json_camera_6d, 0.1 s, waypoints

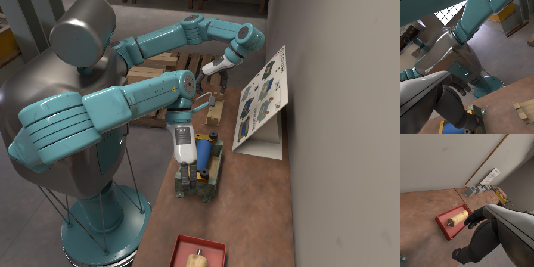R -32 101 685, -2 73 69, 11 69 -72, 59, tips 15 10 124, 24 84 125, 6 84 125. L 41 -153 956, -3 73 68, 99 -6 11, 60, tips 15 -9 124, 24 -84 125, 6 -84 125. Base. Camera 767, 2 -73 -68
{"right": {"position": [-0.032, 0.101, 0.685], "rotation": [0.994, -0.056, 0.093, 0.106, 0.685, -0.721], "gripper": 0.059, "thumb": [0.015, 0.010, 0.124], "index": [0.024, 0.084, 0.125], "middle": [0.006, 0.084, 0.125]}, "left": {"position": [0.041, -0.153, 0.956], "rotation": [-0.119, -0.678, 0.726, 0.993, -0.061, 0.106], "gripper": 0.060, "thumb": [0.015, -0.009, 0.124], "index": [0.024, -0.084, 0.125], "middle": [0.006, -0.084, 0.125]}, "base": [0.000, 0.000, 0.000]}

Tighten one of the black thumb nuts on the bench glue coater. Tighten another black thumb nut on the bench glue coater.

{"done": true}
